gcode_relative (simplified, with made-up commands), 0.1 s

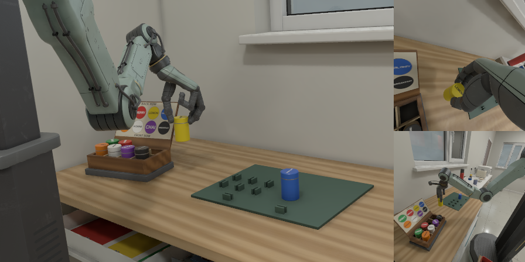R 694 101 981, -7 10 -99, 58 -81 -12, 37, tips 20 26 149, 32 82 150, 8 82 149, -14 52 68. Base. Camera -542 -577 1274, 87 44 -23, 43 -90 -8

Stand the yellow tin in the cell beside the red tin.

G91 G1 X1.9 Y23.4 Z0.2 A0.0 B0.0 C0.0 S22.3
